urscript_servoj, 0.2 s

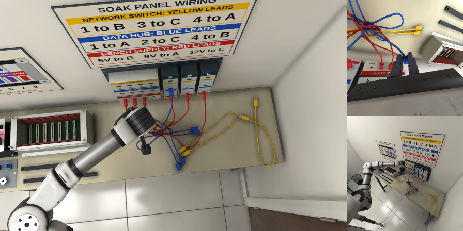R joints -40 109 85 106 87 96 92, 745 -83 179, 22 21 -95, -39 92 11, 15. Torso joints 602. Base. Camera 491 -165 1189, 24 -6 -97, -25 -97 0
servoj([-0.6897, 1.9018, 1.4822, 1.8431, 1.5149, 1.6722, 1.6058])
rq_move(221)
set_torso([0.602])
set_base([0.000, 0.000, 0.0000])

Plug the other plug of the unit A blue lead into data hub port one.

servoj([-0.7875, 1.8639, 1.4128, 1.8856, 1.6055, 1.5339, 1.9462])
rq_move(255)
